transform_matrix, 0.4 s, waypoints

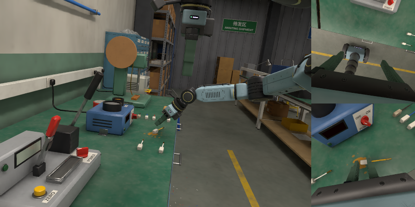R 508 -665 60, 61 -20 -76, -31 -95 -1, 23. L 416 -67 372, 0 0 -100, 0 -100 0, 110. Camera 426 529 408, 9 -97 -21, -99 -11 10
right matrix: 0.725 -0.314 0.613 0.508 -0.243 -0.949 -0.198 -0.665 0.644 -0.005 -0.765 0.060; gripper: 0.023
left matrix: 1.000 0.001 0.000 0.416 0.001 -1.000 0.000 -0.067 0.000 0.000 -1.000 0.372; gripper: 0.110

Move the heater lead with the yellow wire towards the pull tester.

right matrix: 0.738 -0.318 0.595 0.510 -0.253 -0.948 -0.194 -0.666 0.625 -0.007 -0.780 0.056; gripper: 0.040
